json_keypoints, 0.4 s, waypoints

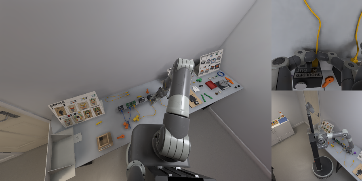R 582 -107 38, -4 11 -99, -48 87 12, 0, tips 0 -14 158, 30 112 166, 0 9 160, -30 118 163. Base. Camera 10 157 1044, 56 2 -83, 4 -100 0
{"arm": {"points": [587.1, -120.7, 157.0, 586.8, -115.8, 36.7, 577.3, -98.4, 39.0], "thumb": [0.0, -13.9, 158.0], "index": [30.3, 112.4, 166.0], "middle": [0.0, 9.0, 160.3], "ring": [-30.3, 118.0, 162.9]}, "base": [0.0, 0.0, 0.000]}

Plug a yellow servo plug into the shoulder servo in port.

{"arm": {"points": [599.1, -113.2, 156.9, 598.6, -108.1, 36.6, 588.8, -90.8, 39.1], "thumb": [0.0, -11.0, 156.5], "index": [30.3, 110.4, 167.5], "middle": [0.0, 2.3, 156.7], "ring": [-30.3, 116.5, 163.9]}, "base": [-0.1, 0.0, 0.000]}
